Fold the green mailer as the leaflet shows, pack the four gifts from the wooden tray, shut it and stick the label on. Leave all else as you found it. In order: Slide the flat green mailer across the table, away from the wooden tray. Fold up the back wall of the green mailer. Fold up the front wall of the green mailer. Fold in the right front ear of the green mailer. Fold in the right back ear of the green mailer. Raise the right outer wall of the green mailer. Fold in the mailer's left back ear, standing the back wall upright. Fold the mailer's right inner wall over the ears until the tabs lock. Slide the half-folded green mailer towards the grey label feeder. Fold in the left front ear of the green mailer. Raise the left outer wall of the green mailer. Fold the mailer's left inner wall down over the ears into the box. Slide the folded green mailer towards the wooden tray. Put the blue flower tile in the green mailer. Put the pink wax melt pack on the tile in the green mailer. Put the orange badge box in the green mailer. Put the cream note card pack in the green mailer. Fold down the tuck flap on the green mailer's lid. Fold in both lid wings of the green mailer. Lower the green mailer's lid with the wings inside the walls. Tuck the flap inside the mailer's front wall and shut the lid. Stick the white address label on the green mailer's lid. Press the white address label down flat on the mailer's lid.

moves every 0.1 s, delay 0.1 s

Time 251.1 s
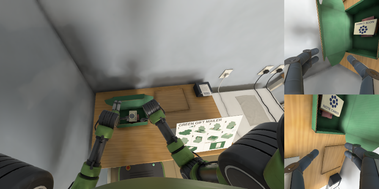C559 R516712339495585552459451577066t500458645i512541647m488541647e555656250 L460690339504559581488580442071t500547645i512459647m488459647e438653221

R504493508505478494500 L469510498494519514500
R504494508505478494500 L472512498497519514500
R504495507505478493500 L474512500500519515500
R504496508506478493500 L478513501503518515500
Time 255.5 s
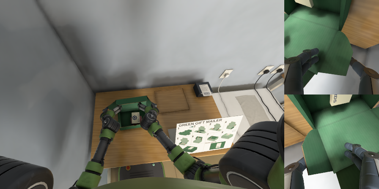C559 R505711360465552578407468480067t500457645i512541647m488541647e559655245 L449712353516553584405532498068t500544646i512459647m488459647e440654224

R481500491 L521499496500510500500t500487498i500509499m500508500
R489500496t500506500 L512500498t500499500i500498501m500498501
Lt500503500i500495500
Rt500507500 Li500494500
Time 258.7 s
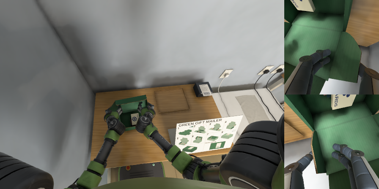C559 R500713357469554578405479477037t500455645i512511647m488507647e557656248 L454712351513555583402522500040t500546646i512489647m488489647e438654226

R500499499i500499500 Lt500498500i500501500m500504499
Rt500507500i500496498m500495498 Lt500490499i500505497m500508496
Rt500515499i500492496m500491496 Lt500482498i500510495m500513494
Rt500522496i500487493m500486493 Lt500481497i500511494m500513493
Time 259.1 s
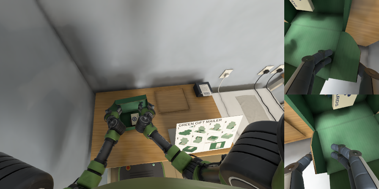C559 R500713357470555578405479478032t500456646i512507646m488504646e557656249 L454712351511555583402521499033t500544645i512494646m488494647e438654226

Ri500490495m500490495 Lt500493499i500504498m500504498
Rt500516496i500489496m500489496 Lt500498500i500503501m500505501
Rt500512497i500491498m500494498 Lt500497500i500503501m500506500
Rm500494498 Lt500497500i500503501m500504500
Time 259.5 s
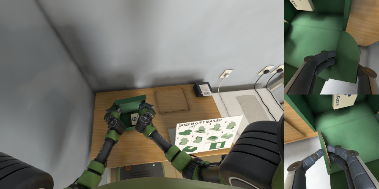C559 R500713357470555578405479478003t500473643i512495641m488492641e557656249 L453712351511555583402521499012t500531644i512502642m488503643e438654226

Rt500511498i500494499m500494497 Lt500494499i500504499m500504498
Lt500492499i500504499m500506498
Rt500512497m500494497 Lt500490498i500505498m500507497
Rm500493496 Lt500489497i500505497m500509495
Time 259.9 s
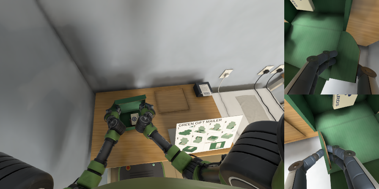C559 R500713357470555578405479478000t500474643i512492642m488492642e557656249 L453712351511555583402521499008t500530644i512506643m488504644e438654226

Ri500494497 Lt500488497i500504497m500511494
Lt500489497i500503498
Lt500487496i500503499
Ri500494496 Lt500487497m500511493
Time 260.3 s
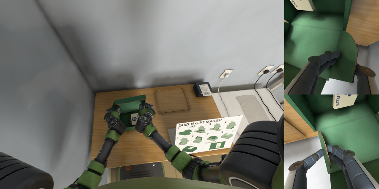C559 R500712357470555578405480478000t500474643i512491642m488492642e557656249 L453712351511555583402521499003t500528644i512511640m488505644e438654226

Lm500512493
hold
Lt500490497m500512493
R500500499499498503500 L500499498500498499500t500495499m500505497
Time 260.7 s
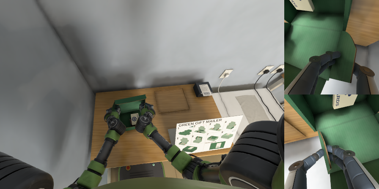C559 R500712357470555578405480478000t500474643i512491642m488491642e557656249 L453712351511555583402521499000t500526644i512513640m488504644e438654226

R501499498498497508500 L500498497499496497500t500501500i500499500m500499500
R502499498498496509500 L500497496499494495500t500502500i500498500m500498500
R501499499 L500496496499494494500t500502500i500496501m500497500
Rm500492495 L500496497499493494500t500502500i500495501m500496500
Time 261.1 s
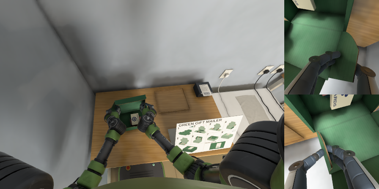C559 R500712357464554576407473476000t500475643i512491642m488492642e558655247 L453712351509555583403524495005t500530644i512512639m488503644e438654226

L500497497498493494500t500509500i500480504m500482501
L500497498498493494500t500520501i500463506m500460501
L500497498498493494500t500526500i500466506m500457500
L499497498499493494500t500525499i500469503m500460498
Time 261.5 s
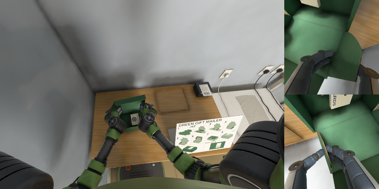C559 R500712357463553576407471475000t500475643i512491642m488492643e558655246 L453711350507556583406531487042t500543645i512488645m488480646e438655227

L499498497499493494500t500517498i500481501m500483499
L499498497498493494500t500510498m500499501
L499498497498493494500t500503499i500494500m500507502
L498497497498493494500t500498501m500507502
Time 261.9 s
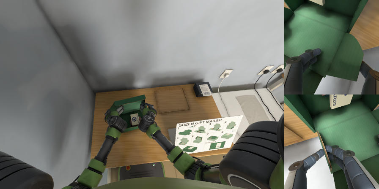C559 R500712357463553576407471475000t500475643i512491642m488492643e558655246 L453710350504557582410537479087t500565643i512464647m488457645e438655227

L497497497499492494500t500494502i500503500m500503501
Rt500511497m500490494 L497497498499492494500t500483503i500510499m500508500
L497498498499492494500t500475502i500516498m500513499
L496498498498493495500t500476501i500515497m500514498
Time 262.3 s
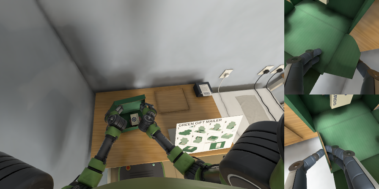C559 R500712357463553576407471475000t500475643i512490642m488492643e558655246 L452710349501558582415543471074t500556646i512469646m488462646e439655228

L497498498498493494500t500478498i500515497m500516498
L497498498498493494500t500482497i500514498m500515498
L497498498498493494500t500490497
L498498498499494496500t500496499i500507501m500508500
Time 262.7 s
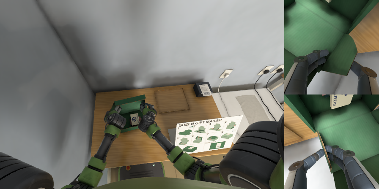C559 R500712357463553576407472475000t500475643i512490642m488492643e558655246 L451710348499560580420548463031t500531644i512486643m488480644e439655229

Lm500504501
Lt500502501i500501502m500501502
hold
hold
L499500499t500501501i500500501
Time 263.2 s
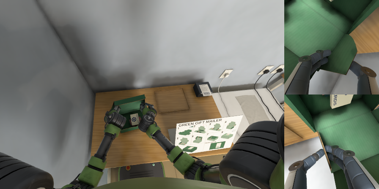C559 R500712357463553576407471475000t500475643i512490641m488492643e558655246 L450709348497560580423550460027t500531645i512490645m488484645e439655229

Rm500489493 Lt500502501
hold
Lm500500501
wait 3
Li500499500
hold
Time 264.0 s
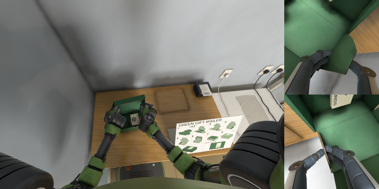C559 R500712357463553576407472475000t500475643i512490641m488492643e558655246 L450709348497560580423550460030t500533646i512489646m488483646e439655229

hold
hold
hold
hold
Rt500511498m500488492
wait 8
L503500499
L506500498500500500500
L509501497500501501500t500501500i500499500m500499500
L510501495501502502500m500498500
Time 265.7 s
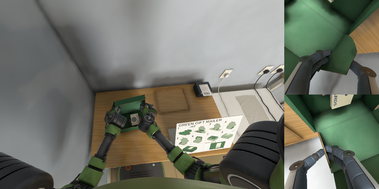C559 R500712357463554576407472475000t500474644i512490641m488492642e558655246 L451709348497560580423550460030t500534646i512489646m488484646e439655229

L511501494501503504500
L511502492501504506500m500499500
L512502492501506507500
L511503491501507509500
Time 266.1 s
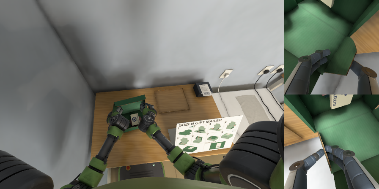C559 R500712357463554576407472475000t500474644i512490641m488492642e558655246 L454710346497559581419546463033t500535646i512488646m488482646e438655229

L510503492501508509500
R500499499m500487491 L510503493501508510500t500498500
L509503494501508510500
L508502496501508510500
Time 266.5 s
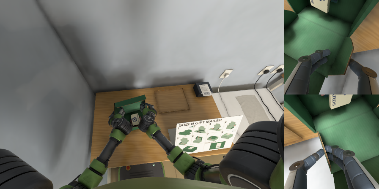C559 R500712357463553576407472475000t500474644i512490641m488492642e558655246 L458711344497558581412537471034t500536646i512488646m488482646e437655228

L506502497501509510500t500497500
L505502497501508510500
L503501498501506507500
Lt500496499
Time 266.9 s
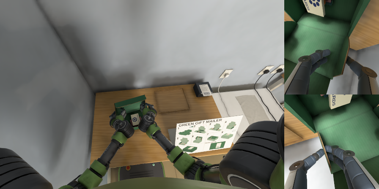C559 R500712357463553576407471475000t500474644i512490641m488492642e558655246 L459712343498557582406526480034t500536646i512488646m488482646e436655228

L501500499
hold
Lt500496500
Lt500496500
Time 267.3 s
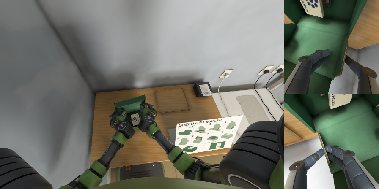C559 R500712357463553576407471475000t500474644i512490641m488492642e558655246 L460712343499557582405524482033t500535645i512488646m488482646e436655228

Lt500499500i500504500m500504500
L501499499500501499500t500500499
L501499498500502498500t500501500
L501499498501503498500i500504500m500504500
